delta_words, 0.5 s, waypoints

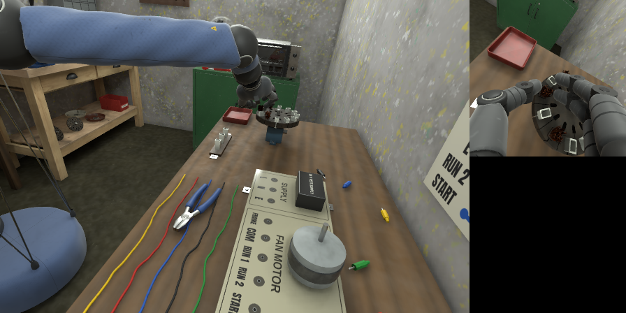R 112 271 888, 27 57 78, 92 -40 -2, 20, tips 0 -21 177, 15 21 178, -15 21 178. Base. Camera 407, 4 49 87, 100 -8 0

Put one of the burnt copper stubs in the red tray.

R down 8 away 1 tipaway 0 close 14t500510500i500491500m500500500 B500500500
